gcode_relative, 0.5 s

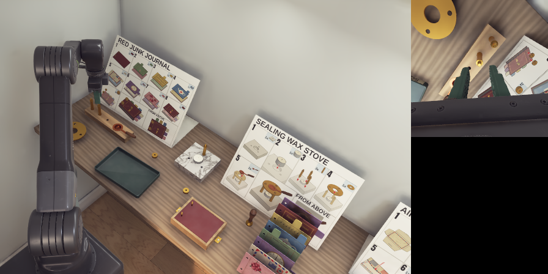R 566 442 122, 0 -1 -100, 74 67 -1, 32. Base. Camera -161 -518 1218, 58 35 -73, 62 -77 12

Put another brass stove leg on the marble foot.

G91 G1 X-0.2 Y0.9 Z-9.5
